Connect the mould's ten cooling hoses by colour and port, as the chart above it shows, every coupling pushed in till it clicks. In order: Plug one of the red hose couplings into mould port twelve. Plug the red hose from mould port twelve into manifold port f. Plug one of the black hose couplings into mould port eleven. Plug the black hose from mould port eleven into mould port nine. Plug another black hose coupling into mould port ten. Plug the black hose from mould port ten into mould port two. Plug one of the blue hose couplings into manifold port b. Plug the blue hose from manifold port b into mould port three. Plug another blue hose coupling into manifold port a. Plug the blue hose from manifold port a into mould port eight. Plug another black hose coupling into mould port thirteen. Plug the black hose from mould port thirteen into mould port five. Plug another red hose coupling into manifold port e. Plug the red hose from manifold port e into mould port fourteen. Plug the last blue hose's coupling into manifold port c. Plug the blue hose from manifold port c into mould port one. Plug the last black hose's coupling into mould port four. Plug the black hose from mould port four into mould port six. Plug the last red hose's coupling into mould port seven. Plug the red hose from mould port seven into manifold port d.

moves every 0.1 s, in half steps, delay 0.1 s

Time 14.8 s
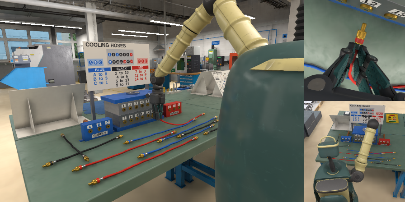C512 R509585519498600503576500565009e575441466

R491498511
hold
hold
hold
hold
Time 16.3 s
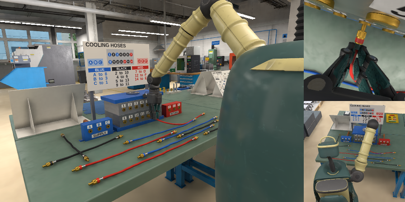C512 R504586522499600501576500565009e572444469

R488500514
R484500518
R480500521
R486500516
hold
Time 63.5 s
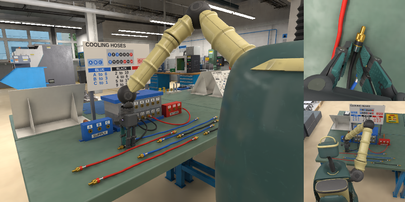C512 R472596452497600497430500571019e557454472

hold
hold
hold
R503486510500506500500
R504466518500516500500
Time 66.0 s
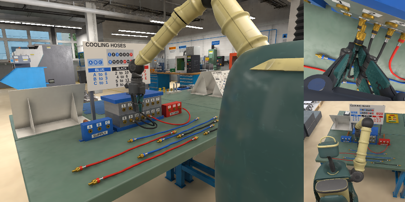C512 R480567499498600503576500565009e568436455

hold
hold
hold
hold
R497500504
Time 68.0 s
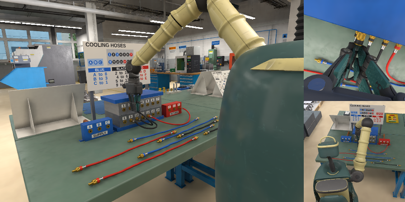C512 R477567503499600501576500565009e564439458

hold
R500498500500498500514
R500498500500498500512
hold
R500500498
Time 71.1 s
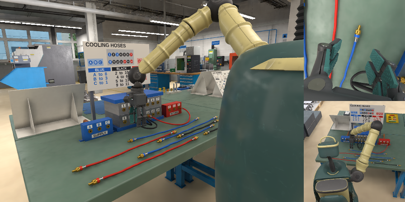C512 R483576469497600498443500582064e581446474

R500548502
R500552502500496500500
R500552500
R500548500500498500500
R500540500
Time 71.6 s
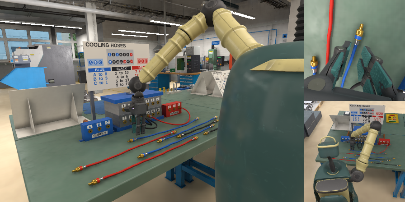C512 R483589469497600498441500581026e574451477

R500530500
R500522498
R500514498
hold
R500506500500500500490
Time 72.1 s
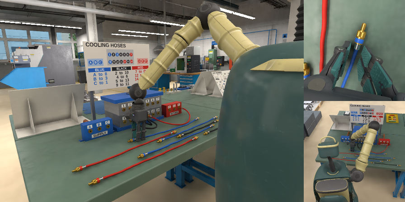C512 R483596469497600498441500581026e570454477

R500504500500500500490
R500506500500500500490
R500504500500500502485
hold
hold
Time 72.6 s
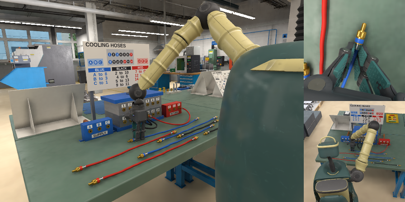C512 R483596469497600499441500581010e569453477

hold
hold
R498482500498506500500e512496502
R494458499498514500500e522484495
R492438499500528500500e521468477
R492428497500542500500e517456462
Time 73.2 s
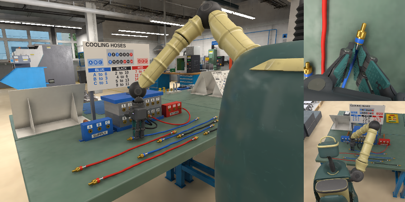C512 R483592469497600498445500584009e572452477

R492426497500550500500e514452454
R490426497500552500500e510454450
R483434496500548498500e502460451
R473448495500544498500e486468453
R457474491500546500500e458480455
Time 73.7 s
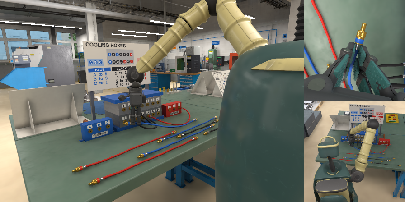C512 R479572469496600500489500599009e574439462

R444500487500546500500e434490456
R436520486500548500500e418500456
R434526484500550500500e416506454
R436528484500550500500e416510454
R436526484500550502500e420512454
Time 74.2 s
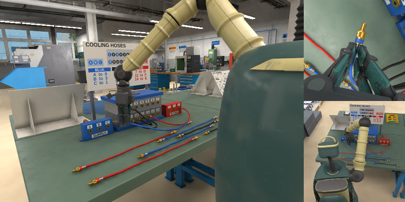C512 R465574466497600501529500596009e558438453

R434526484500552502500e419516452
R434528488502550502500e422520453
R439530497502546500500e429526464
R446532507500540500500e439532475
R462528515500524502500e459528491
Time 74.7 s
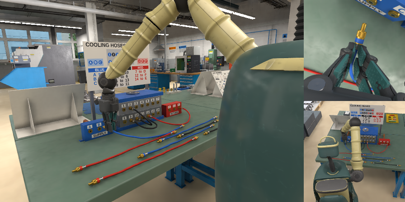C512 R447582463498600503572499570009e533445440

R478520517500508502500e476520505
R491506511
R496502502
R500500500
hold
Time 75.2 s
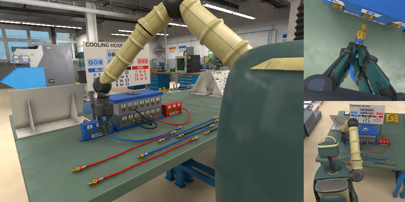C512 R442586466498600503576500565009e530448441

hold
hold
R500498500
R502498500
hold
hold
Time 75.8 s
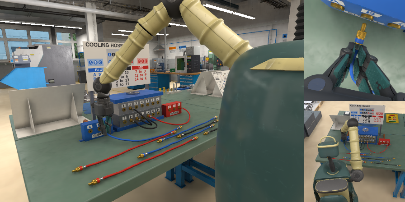C512 R442586466498600503576500565009e530448441

hold
R494500503498500498500
R491500507496500497500
R491500509
R493500509
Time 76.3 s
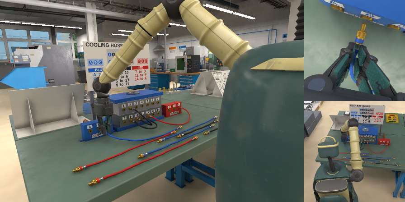C512 R441586467499600501576500565009e530450443

R495498505
R493498507
hold
hold
hold
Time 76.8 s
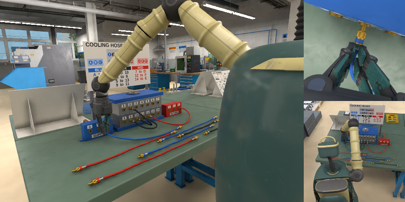C512 R440586468499600501576500565009e529451443

R496500502
R495500507
R491500511
R488500514
R484502518
R482502520
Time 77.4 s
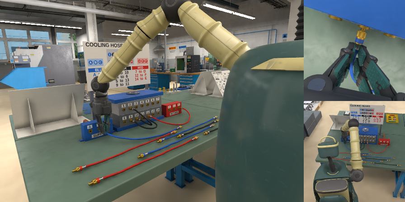C512 R439586469500600500576500565009e528452444

R486502516
R488500516
R495500507
R500500502
R500500500
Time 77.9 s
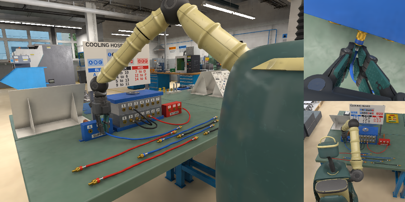C512 R438586470500600500576500565009e528453445

hold
hold
R500500500502500500514
R500500500500500500512
hold
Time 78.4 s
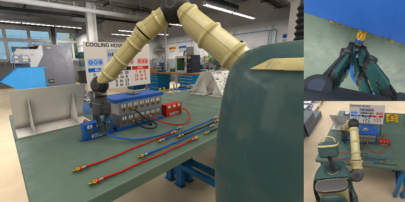C512 R438586470500600501576500565009e528452444

hold
hold
hold
hold
hold
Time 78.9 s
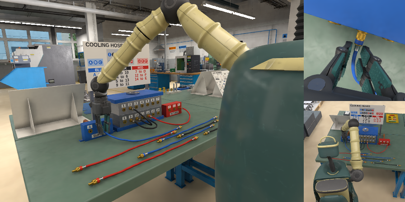C512 R438586470500600500576500565022e528452444

R504486498
R509464495
R528444497502508500540
R555438505502524500540
R577440517500536502539
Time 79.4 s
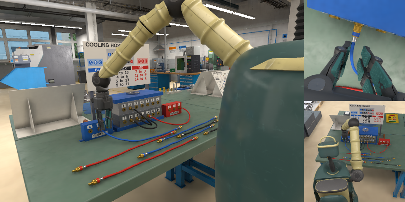C512 R445576470500600501581500559045e535444440

R590448525500542500500e570446481
R598454530500544500500e570448479
R600456530500546498500e565450474
R600460530500546498500
R602468530500544498500
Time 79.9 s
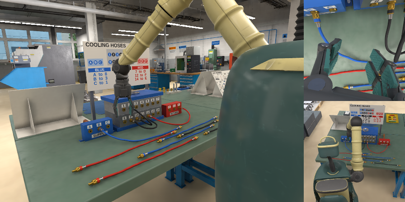C512 R470564478499600502598501522064e553430434

R605478533500544498500
R607488533500544498500
R607500531502544498500
R607512531502544498500
R605524531502546498500
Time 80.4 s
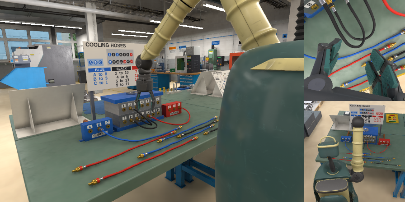C512 R499562486500600502598501481064e566422428

R603534532500544498500e516496502
R601544532500544498500e509502511
R596552530502544498500e498506516
R588558525502544498500
R577562523502542498500
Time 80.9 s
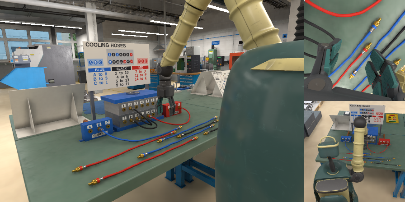C512 R522572494501600502585500447064e569422430

R559562519502536498500
R531556510502526498500
R510538503502516498500
R502516498
R500502498500502500500
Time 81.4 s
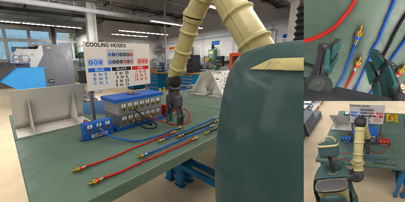C512 R533586497503600503568500427064e562428437

hold
hold
hold
hold
R498498498
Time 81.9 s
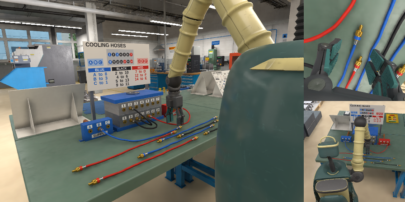C512 R533586497503600502568500427064e562428438

hold
hold
hold
R495516505500500500462
R491534507500502500500
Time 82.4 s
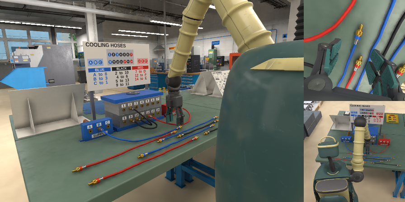C512 R532586497503600502568500427064e562428437

R491544507
R494540503
R500530500
R500520498
hold
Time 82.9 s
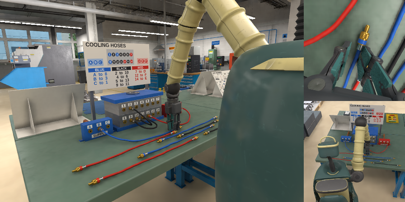C512 R531596498503600502568500426026e557434445

hold
R500504500500500500475
hold
hold
hold
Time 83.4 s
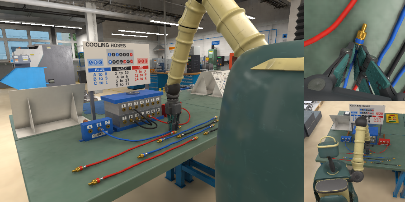C512 R531596498502600502568500426010e557434445

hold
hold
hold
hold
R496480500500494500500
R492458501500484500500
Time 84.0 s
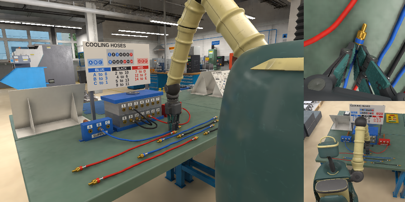C512 R531596498503600502568500426009e556434445

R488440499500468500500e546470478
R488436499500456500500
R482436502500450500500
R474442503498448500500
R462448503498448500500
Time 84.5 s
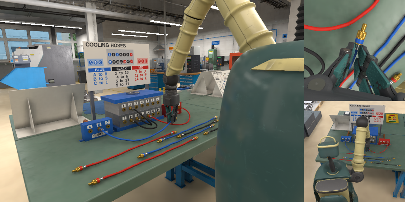C512 R528582499502600503587500450011e567427440

R452456504500448500500
R446466503500448500500
R442468503500448500500
R442468503500448500500
R442470503500448502500e524512533
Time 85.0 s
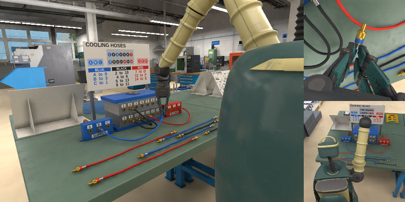C512 R515571500501600503600499497010e575426442

R442470503498448502500
R442470505498448500500
R442472505500448500500
R440478505500450500500
R445498513500458500500
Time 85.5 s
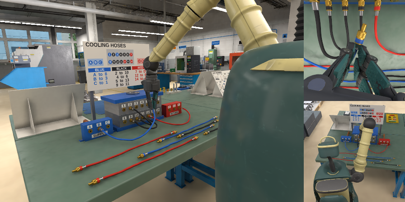C512 R499563501499600502589500545010e579429450

R454520522500468502500
R468530522500484502500
R482526516
R493512507
hold
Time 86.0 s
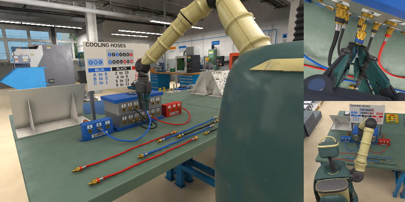C512 R489566505499600502576500565010e574436459

hold
R500500498500498500500
hold
R500500500500500500500
R500498500
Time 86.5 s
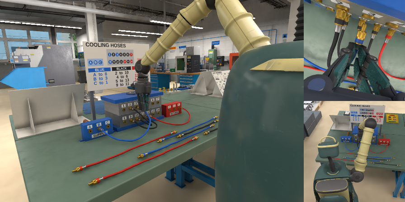C512 R489567506498600502576500565010e574436459

hold
hold
hold
R502498500
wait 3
R494498503496500497500
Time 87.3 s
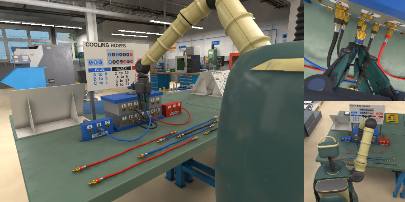C512 R489567506498600502576500565010e574436459

R491496509491500493500e493518523
R489498511e495518521
R491500509
R495498505
R493498505
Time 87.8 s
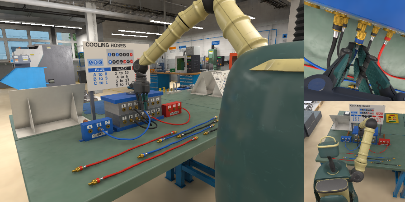C512 R487566508502600498576500565010e573440463

hold
hold
hold
R495498505
R493498507
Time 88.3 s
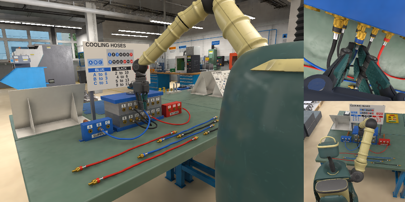C512 R486566509502600498576500565010e572440463

R489500509
R487500512
R484500516
R482500520
R486500514
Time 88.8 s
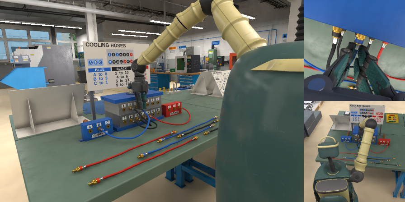C512 R485566510503600497576500565010e571441464

hold
R493500505
R498500498
R500500498
hold
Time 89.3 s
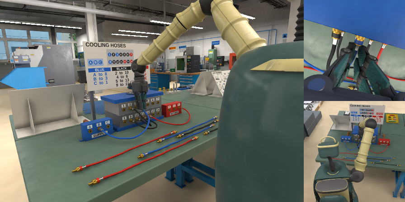C512 R485566510502600498576500565010e571441464

R500500498
hold
R500500498500500500514
R500498498500500500512
hold
hold
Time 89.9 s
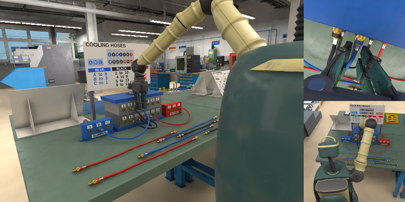C512 R485566510502600498576500565022e571441464

R500498498
R505482493
R512464484500496500540
R524460467502482500540
R534472451502464500540
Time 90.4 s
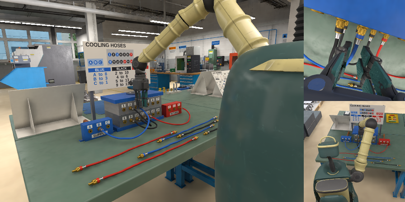C512 R487561508501600498574500567030e574439462

R539490443500454502524e564482500
R543502440500450502500e567490508
R543508440500450502500
R541506441500450500500
R543506438500448500500
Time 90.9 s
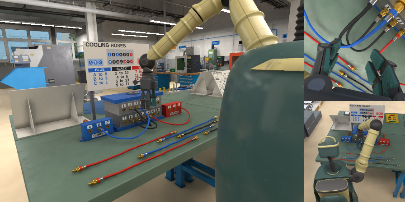C512 R498560493500600500539500592064e589434461

R543508440500448502500
R543512442500450502500e558506515
R541518442498450500500
R537526443498450500500
R536534445498450502500
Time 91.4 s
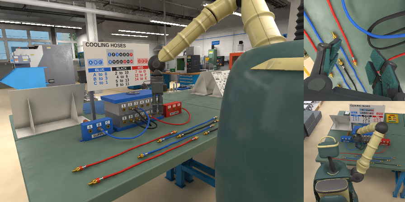C512 R509564477499600500492500600064e604434463

R534542451498450502500
R529550460500450502500e516530534
R521560471500450502500
R512566480498450500500
R505558489498458500500
